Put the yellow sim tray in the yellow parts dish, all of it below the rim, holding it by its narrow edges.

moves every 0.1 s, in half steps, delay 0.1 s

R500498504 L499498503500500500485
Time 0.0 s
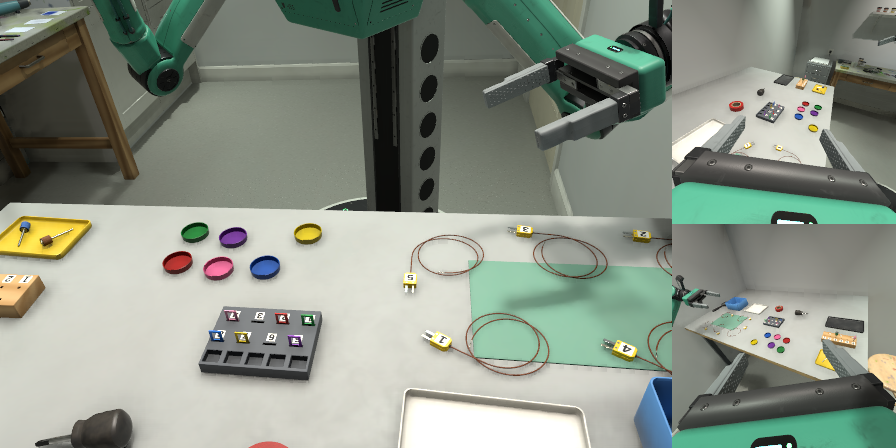C537 R404540461534538414407498463110e387602551 L540564377406527480481507598110e603602463

L493498503497504497500
R501498502 L484500502490510491484
L470504499485516484500
L456506497481520479485
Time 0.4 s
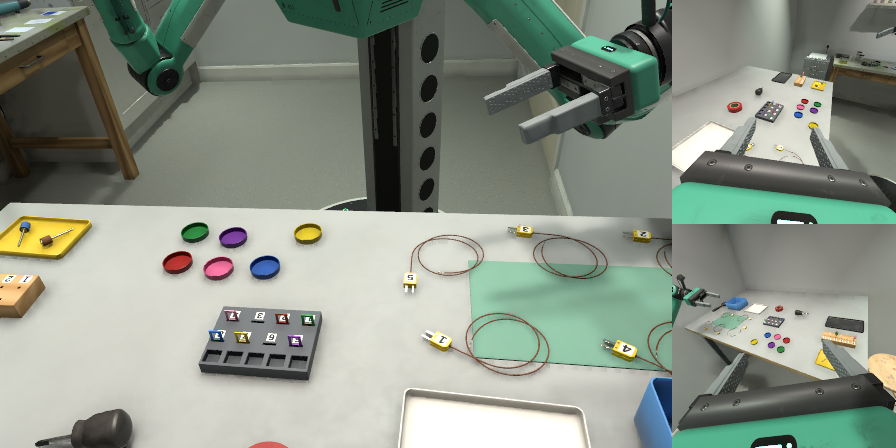C537 R404539461534538414407498463110e387601550 L537565377406531483486512598080e603601461

L447508496478522476500
L445508497478522476485
L447508496478522476500
L449508496478524476485
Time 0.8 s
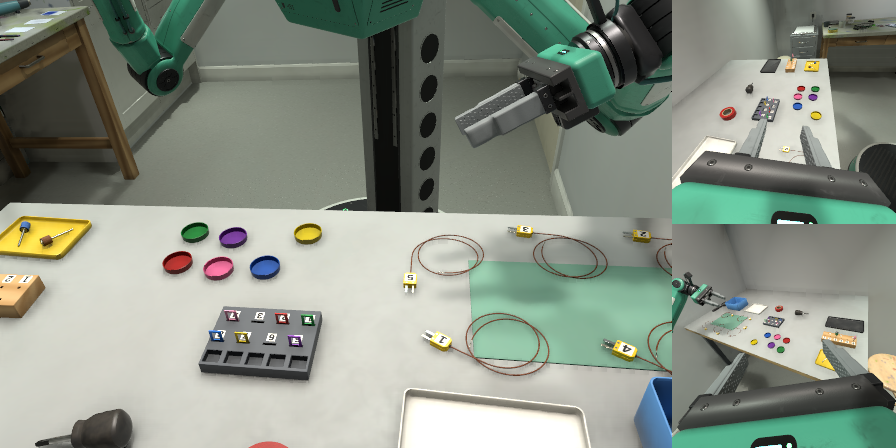C537 R404540461534538414407498463110e387601550 L526567375411544492505527596050e605595452

L451508495478524476500
L450508493478522476485
L448510494478522476500
L448510494478522476500
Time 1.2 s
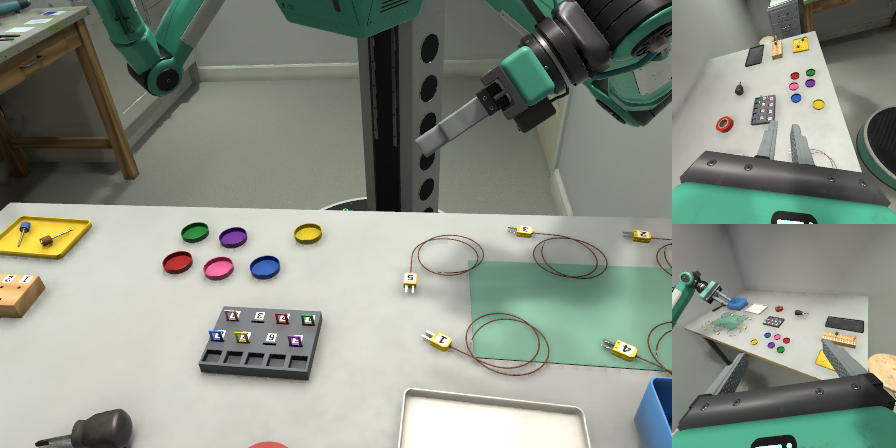C537 R404540461534538414407498463110e387601550 L515569373419559499527539588020e606585441

L452510492478522476500
L452510492478524476500
L452510490478524476500
L452510490476522477500
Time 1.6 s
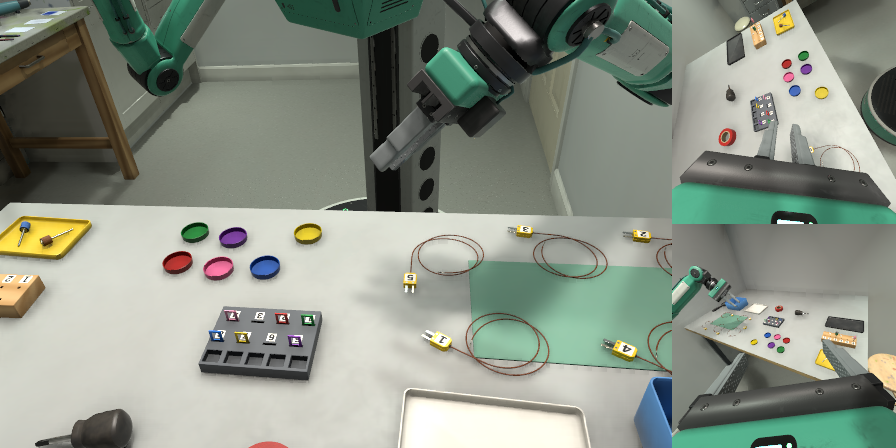C537 R404540461534538414407498463110e387601550 L505572371431572502549545575020e605572429

L454512492479522478500
R500498504 L454512492480522480500
L466508489482518481500e495336459
L478504491486512486500e491314471
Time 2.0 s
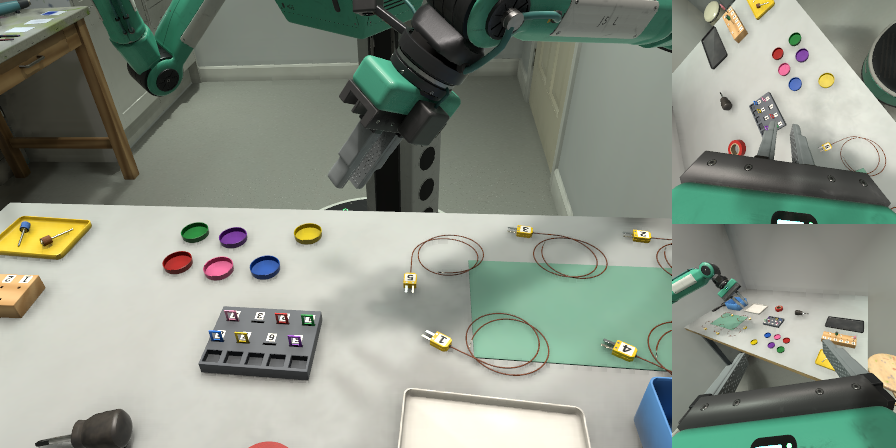C537 R404540461534538414407498463110e386601550 L494575369443582501568546558020e604551418

L482504496489508489500
L477508500490510491500
L478504498491510493500
L474506495489512489500
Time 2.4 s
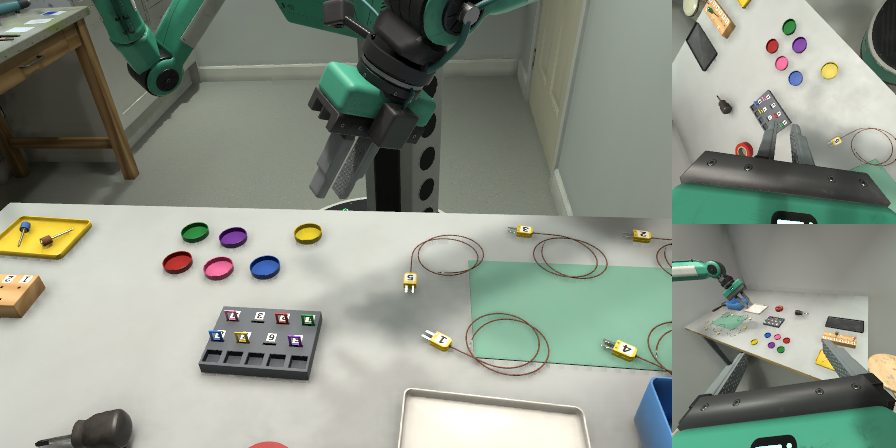C537 R404540461534538414407498463110e387601550 L490577367451587498575544549020e600519413

L464510490485518482500
L455516489479522478500
L452520486478524476500
L456520485478524476500
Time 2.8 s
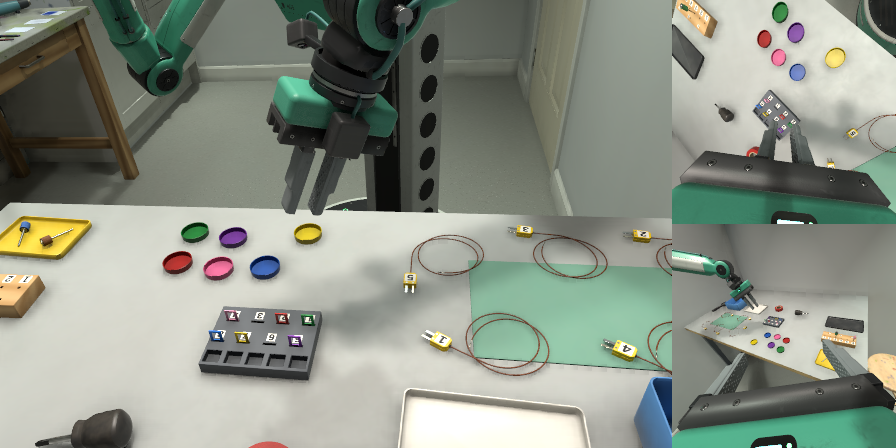C537 R403540461534538414407498463110e386601551 L482580365462592493586538533020e585501408

L459522483479522478500
L459524483477522479500
L461528481476524477500
L465530481478524476500
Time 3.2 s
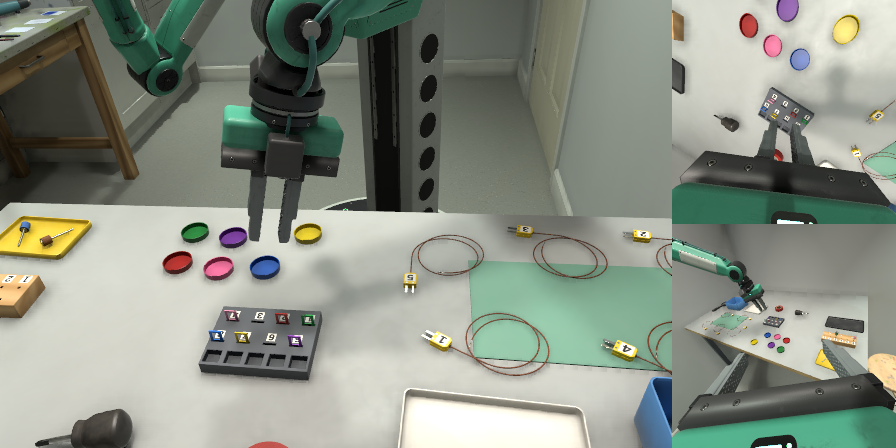C537 R404539461534538414407498463110e386601550 L473586360476596483596526512020e565491403

L469534480478522476500
L477536479479522478500
L485532482480522480500
L492526486483518483500e452512490
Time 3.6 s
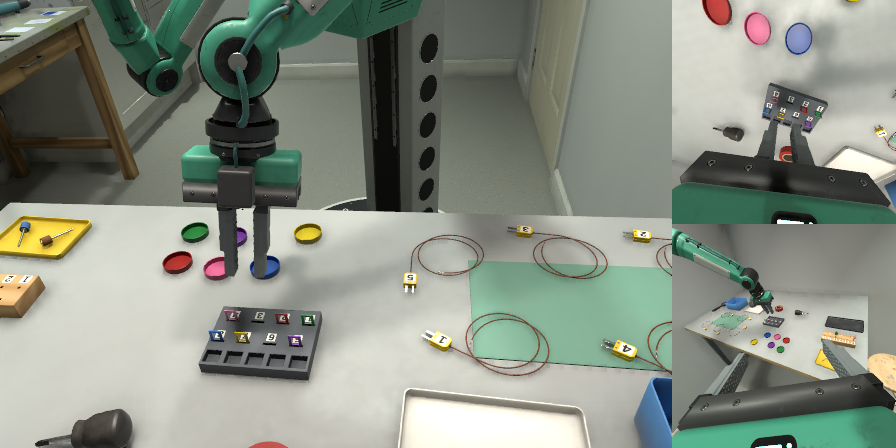C537 R403540461534538414407498463110e386601550 L468593356488595473599512495020e546487401

L496520491486512486500e472520489
L500514494491508493500e484518491
L501504497e488510496
Le495504498
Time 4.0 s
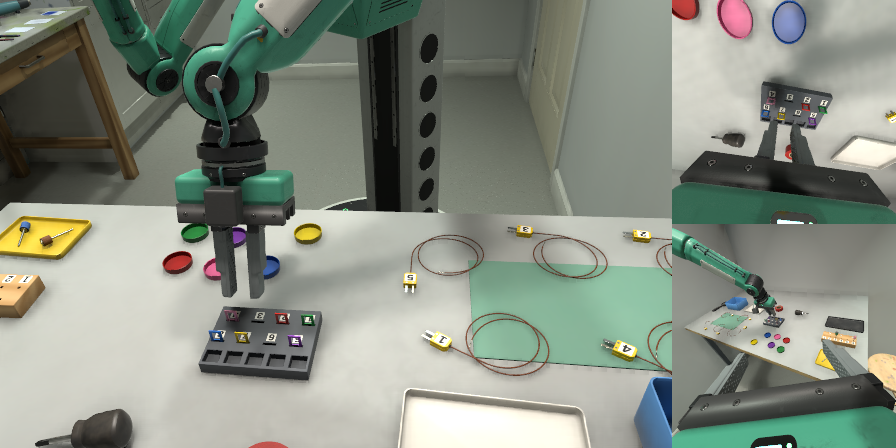C537 R404540461534538414407498463110e387601551 L466598353494593464599501484020e539489400

L501496504499500498500
hold
L501498502500500500500
hold
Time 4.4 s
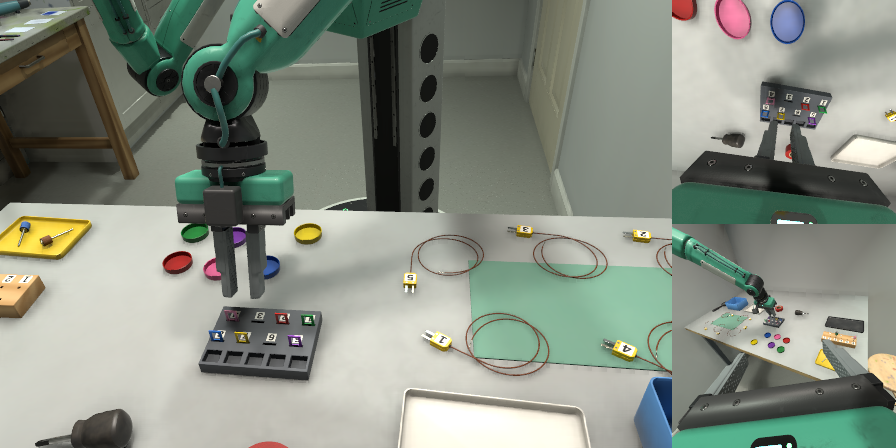C537 R403540461534538414407498463110e387601551 L467598353494593464599500484020e538489400

hold
hold
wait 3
L501494504
hold
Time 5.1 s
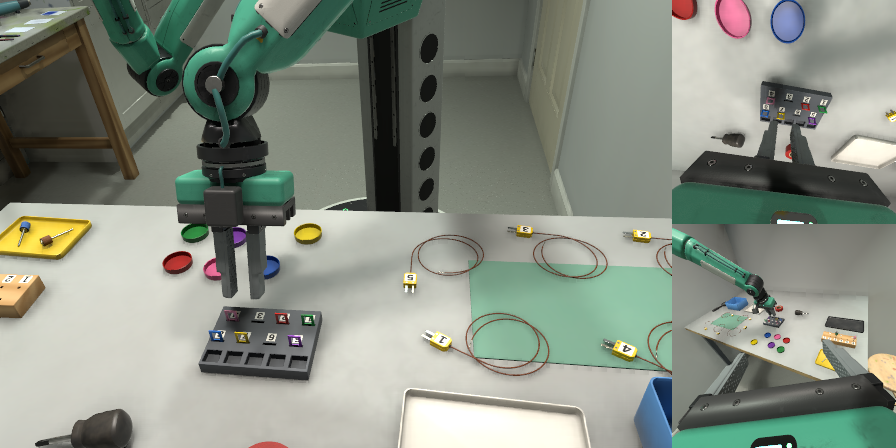C537 R403540461534538414407498463110e387601551 L467598353494593464599500484020e539489399

hold
hold
L496512500
L490528495500498500500
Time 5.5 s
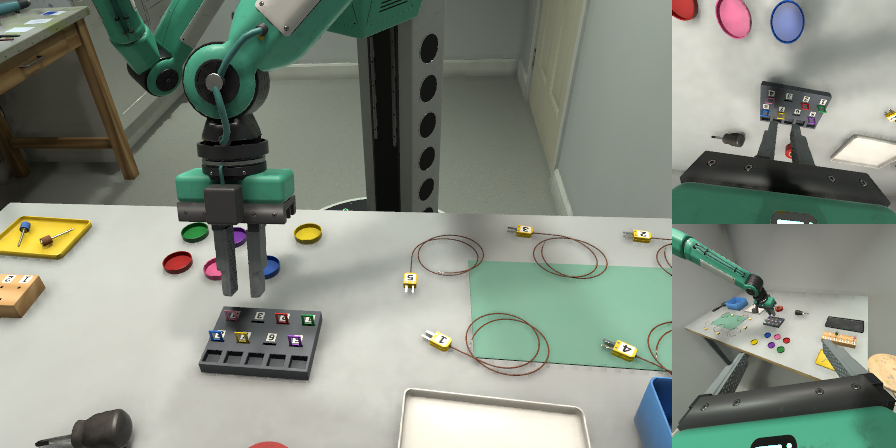C537 R404539461534538414407498463110e387601551 L467598353494593464599500484020e539489400

L491536493
L495534491
L496528491498500501500
L497524493
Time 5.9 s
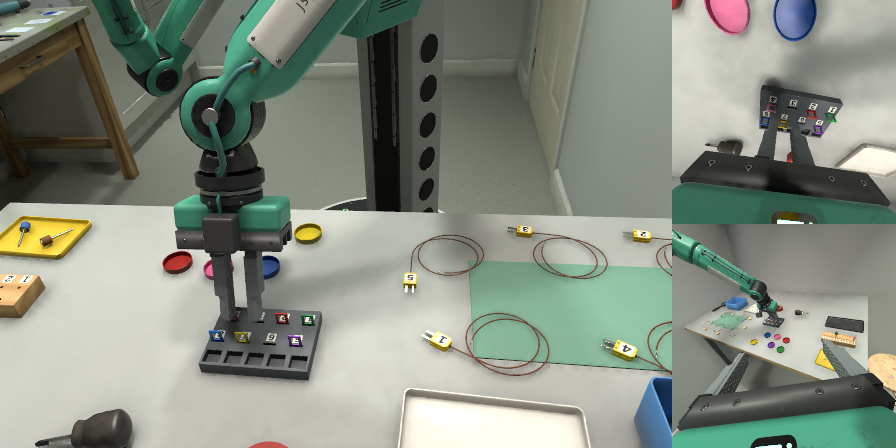C537 R403540461534538414407498463110e387601551 L465606351495593464599500485020e535493398

L499516496
L499508498
L500502500
L501500502
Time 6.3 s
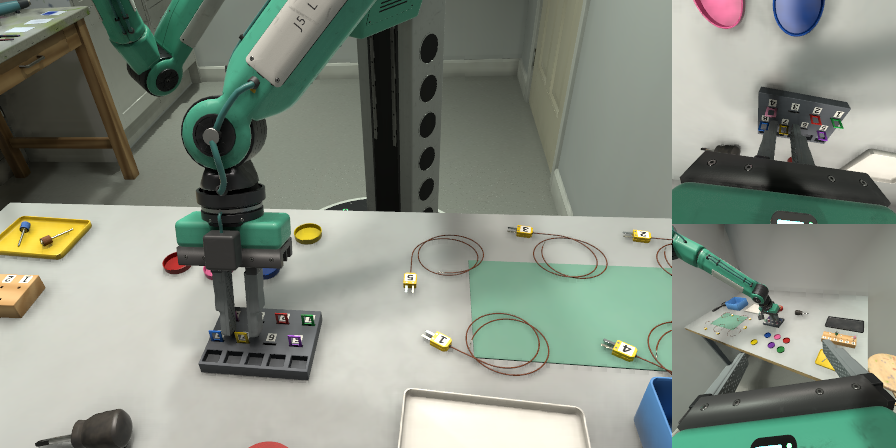C537 R403540461534538414407498463110e387601551 L465609350494593464599500485020e532496397

hold
L501498502500500500495
hold
hold
L501496504500500500495
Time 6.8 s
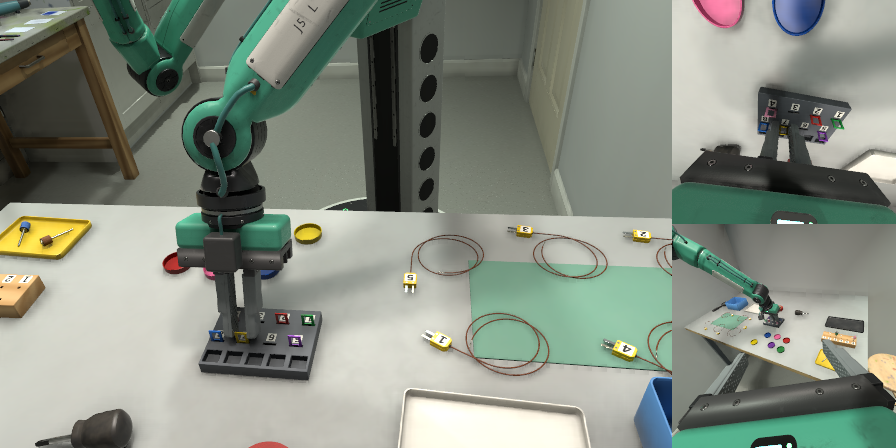C537 R403540461534538414407498463110e387601551 L465609350494593464599500485015e532496397

hold
hold
hold
L501498502500500500496
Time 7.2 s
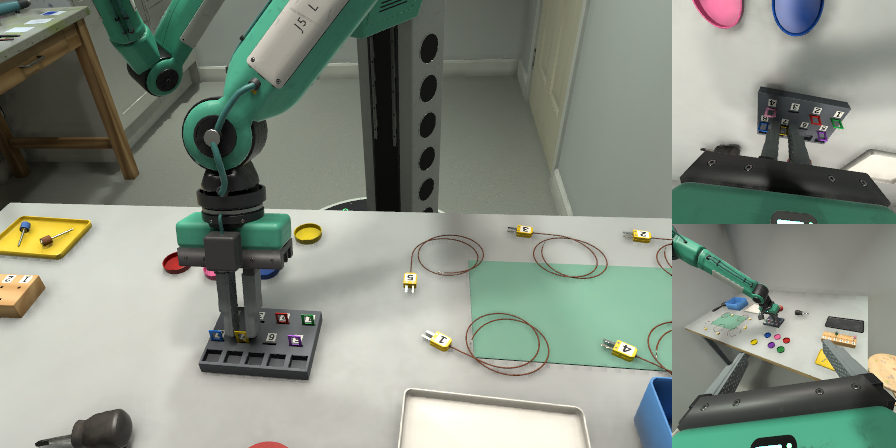C537 R403540461534538414407498463110e387601551 L465609350494593464599500485013e533496397

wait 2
L499492503
L499484503
L501474504
L501468504
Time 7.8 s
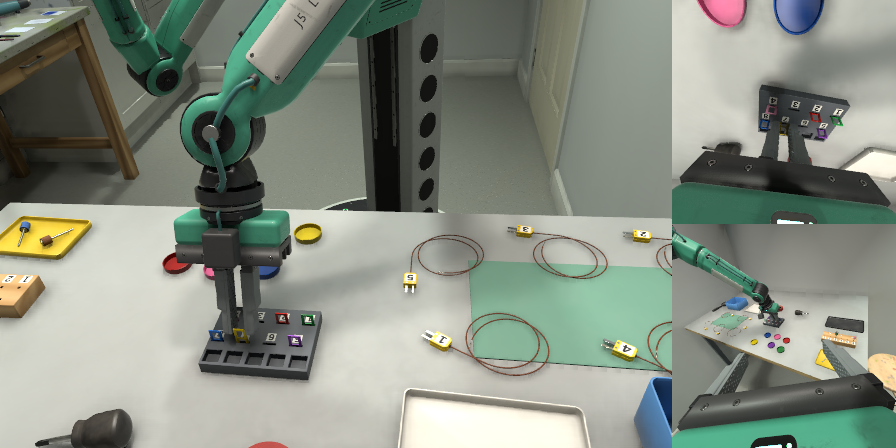C537 R403540461534538414407498463110e387601551 L465608350494593464599500485013e533496397

L501462502
L501462502
L501474502
hold
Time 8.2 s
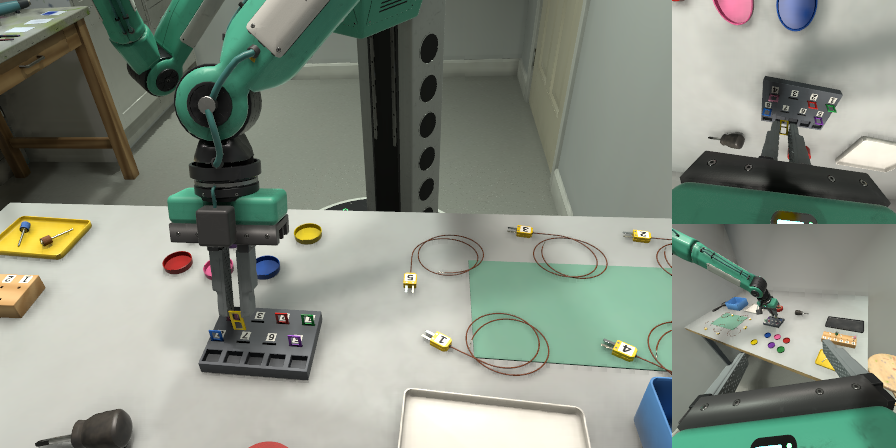C537 R403539461534538414407498463110e387601551 L465601350494593464599500485013e536492398

hold
hold
L503494514508500499500
L509488529518500497500
L516488543528500496500
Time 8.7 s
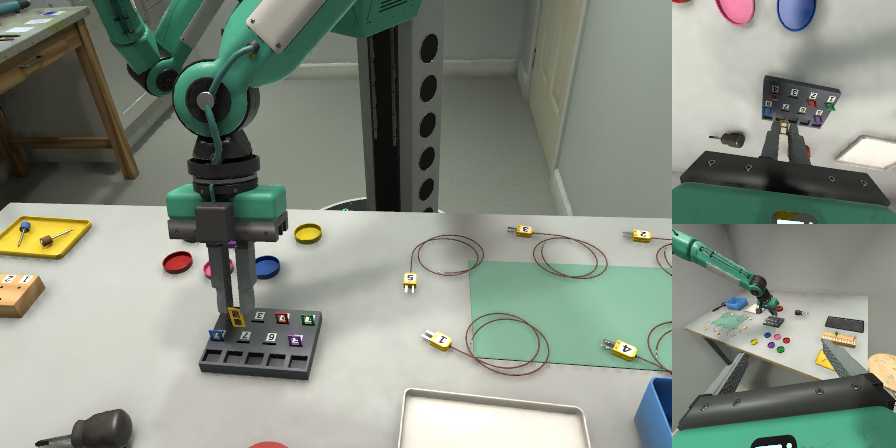C537 R403540461534538414407498463110e387601551 L465600350495594466599500485013e537492398

L520490554534500494500
L521496561538500494500
L519498563538500494500
L521502562538500494500
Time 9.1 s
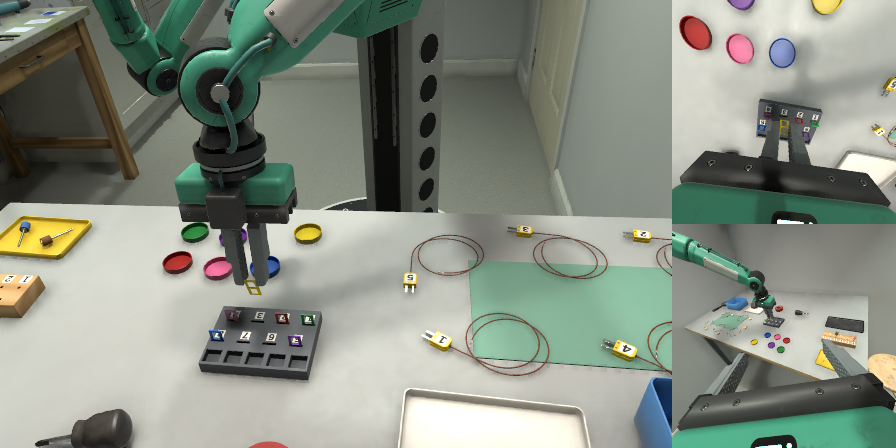C537 R404539461534538414407498463110e387601551 L469598360498599489599500485013e543494398

L521504562538500494500
L521506562537500495500
L521506561537500495500
L521508561538500494500
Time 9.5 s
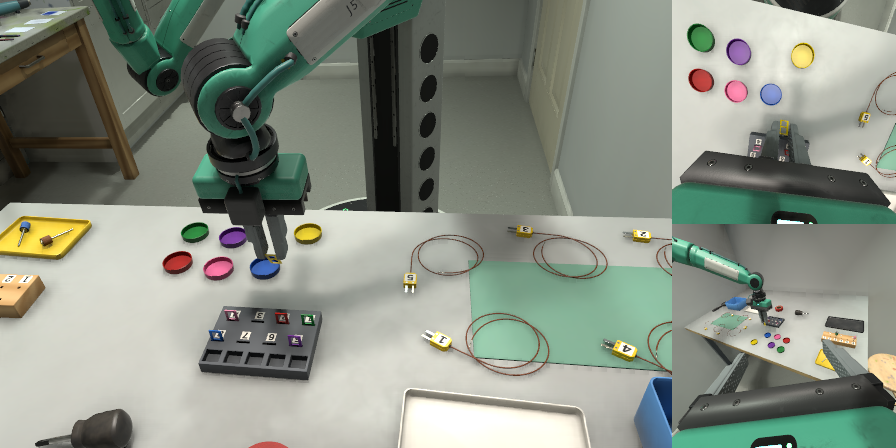C537 R403540461534538414407498463110e387601551 L473600373502599516599500485013e547499396

L520510559538500492500
L518512553534500494500
L514510544530500495500
L512508532525500497500
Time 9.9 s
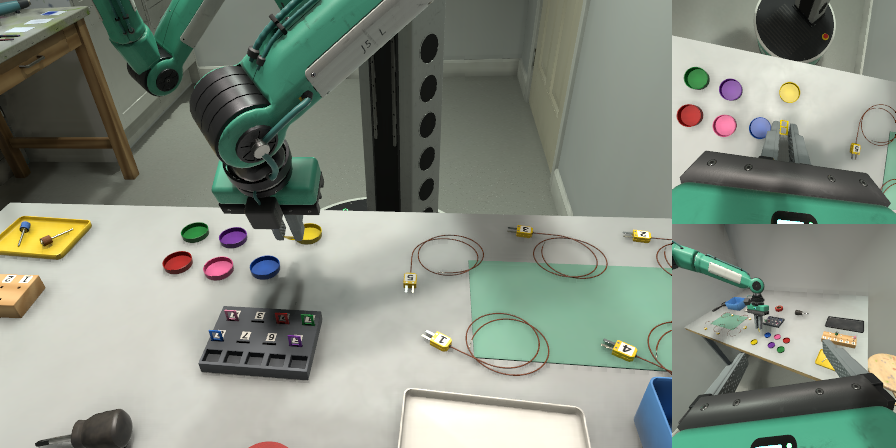C537 R403540461534538414407498463110e387601551 L477602385507591541599499485013e547505394

L507506523516500498500
L503502514508500499500
hold
hold
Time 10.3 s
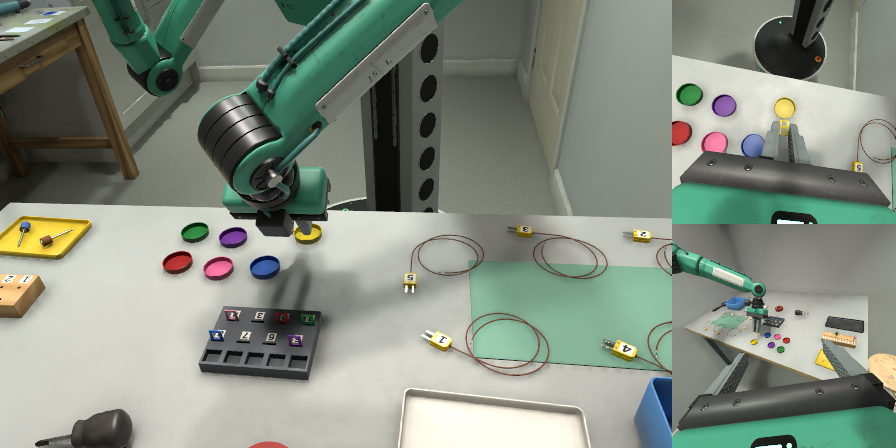C537 R404540461534538414407498463110e387601551 L479604389508585553599500485013e547508393

hold
hold
L501498502
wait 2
L503502520
L505506537
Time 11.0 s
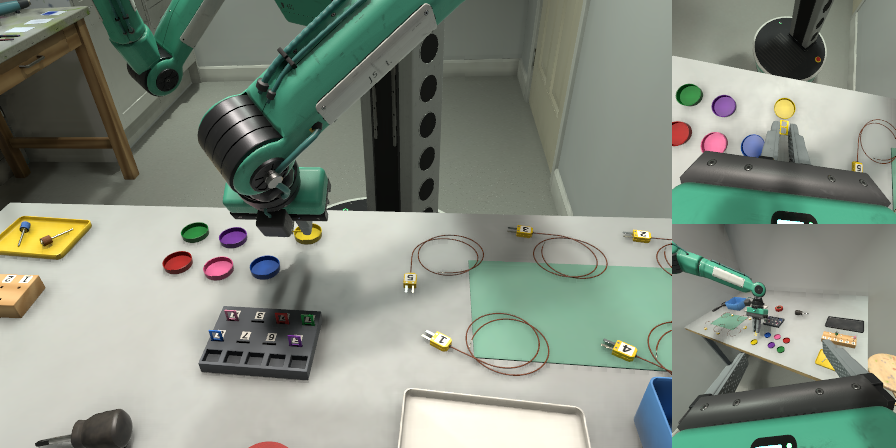C537 R403540461534538414407498463110e387601551 L479604389508585553599500485013e547508393

L506512545500498500500e499492503
L507514542e486484503
L505516530
L502514516
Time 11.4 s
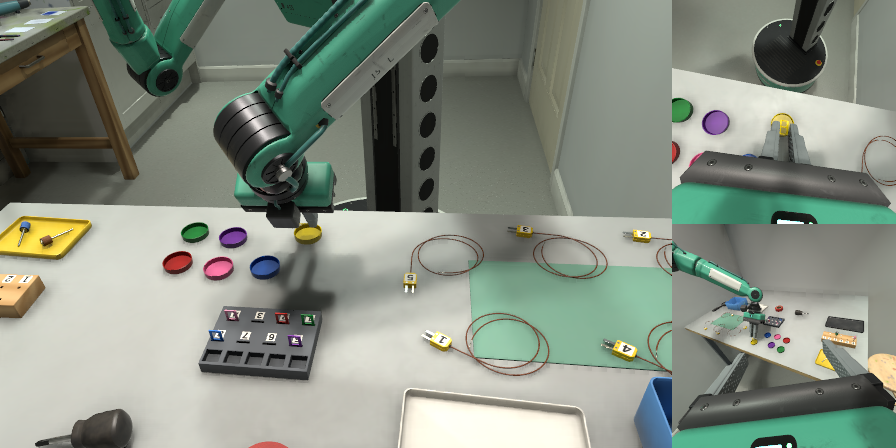C537 R404539461534538414407498463110e386601550 L480607398508585553599500485013e547506394

L501516508
L501514504
L501508502
L499504503
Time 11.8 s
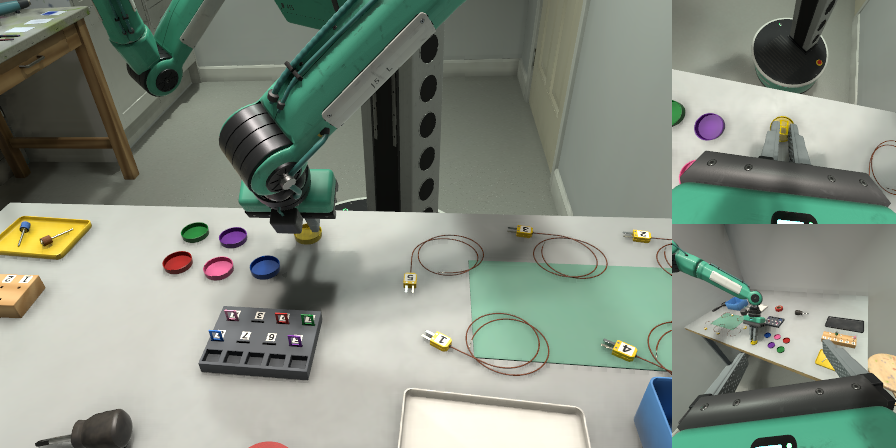C537 R403540461534538414407498463110e386601550 L480610399508585553599500485013e546507394

hold
hold
hold
L501500502500500500510
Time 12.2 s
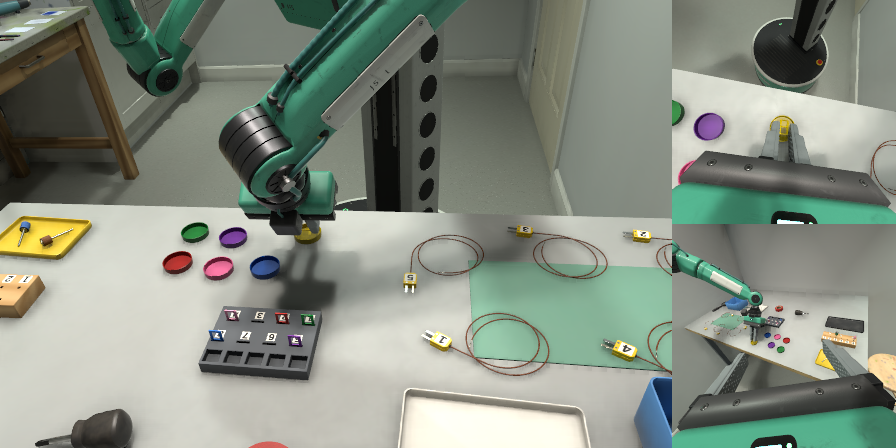C537 R404540461534538414407498463110e386601550 L480611399508585553599500485013e546507394

L501500502500500500508
hold
hold
L501490504
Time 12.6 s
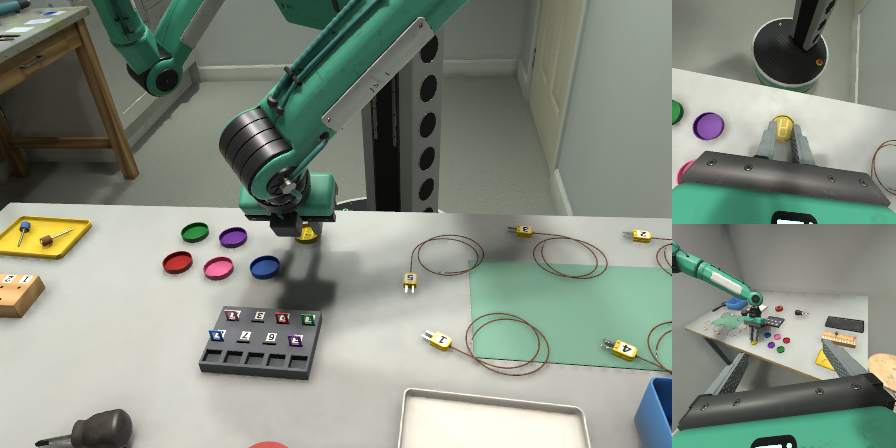C537 R403540461534538414407498463110e386601550 L480611399508584553599500485021e546507394

L501482502
L500472500500500500513
L500462500
L499448496500500500537
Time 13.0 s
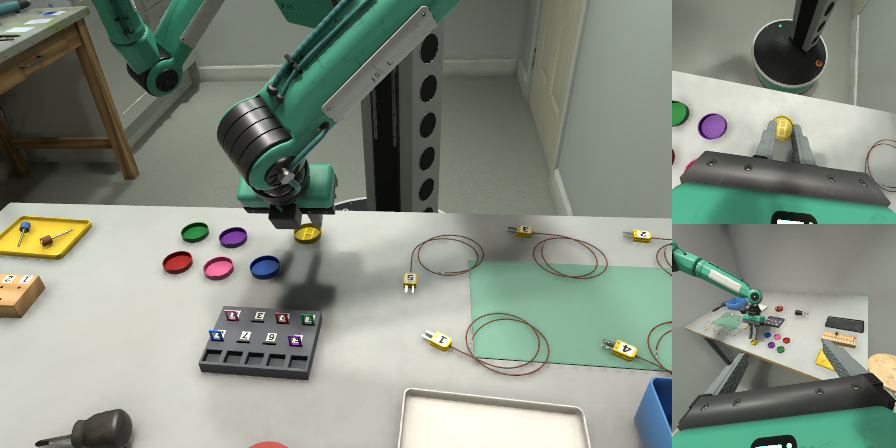C537 R404540461534538414407498463110e386601550 L480607399508584553599500485033e547506394

L497438493
L498432488499500498529
L499432485
L499438485500500500529
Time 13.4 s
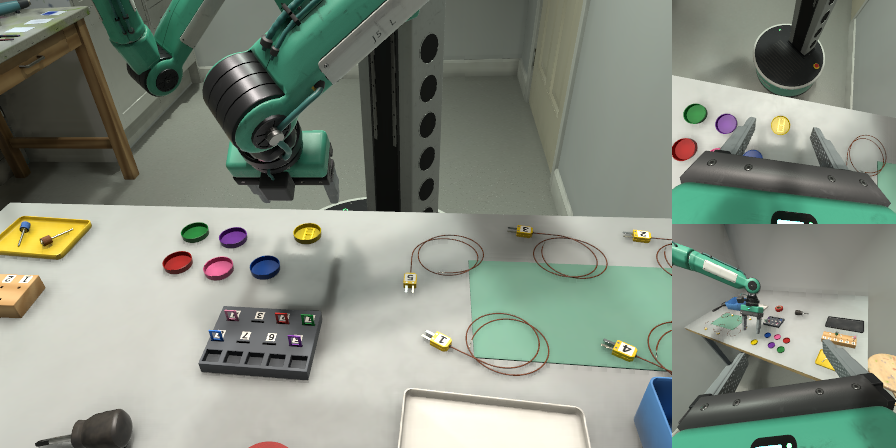C537 R404539461534538414407498463110e386601550 L480595396508584553599499485085e550501396

L498452488
L498470494
L499486498
hold
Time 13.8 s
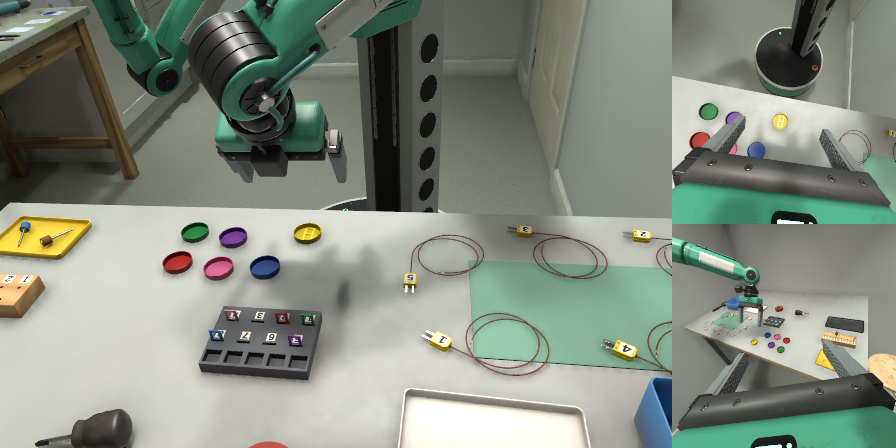C537 R404540461534538414407498463110e386601550 L479586394508584553599500485110e552498397

hold
hold
hold
hold
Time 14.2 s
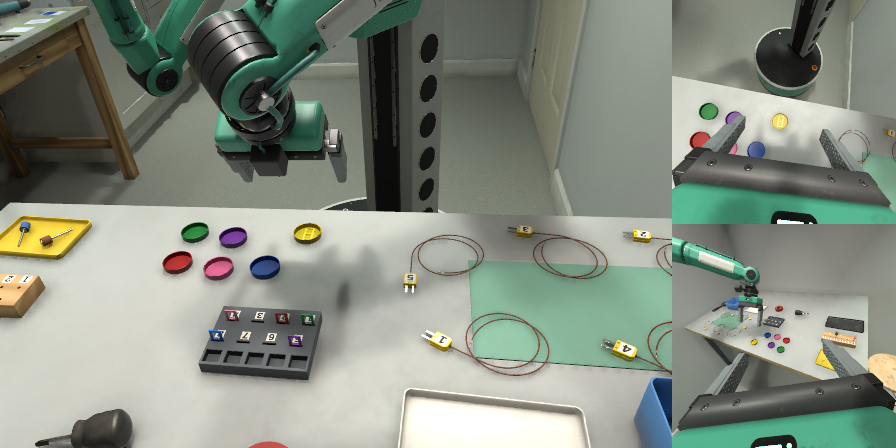C537 R404540461534538414407498463110e386601550 L480586394508584553599500485110e552497397

hold
hold
hold
